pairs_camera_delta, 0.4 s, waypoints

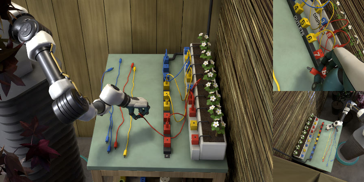R 28 120 1648, 27 82 50, 85 -45 27, 1, tips 18 35 107, 19 57 108, 6 45 62, -10 43 56, -22 42 51. Base. Camera 1242, -4 -76 -65

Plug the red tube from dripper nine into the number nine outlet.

position x=+37 y=+26 z=-55 rotation rx=-18.9 ry=+4.2 rz=-18.6 grip=-1 thumb thumb_x=+2 thumb_y=+22 thumb_z=-15 index index_x=+4 index_y=-20 index_z=-14 middle middle_x=+0 middle_y=+0 middle_z=+0 ring ring_x=+0 ring_y=+0 ring_z=+0 little little_x=+1 little_y=+0 little_z=+0 | base forward=+0 left=+0 turn_left=+0.0
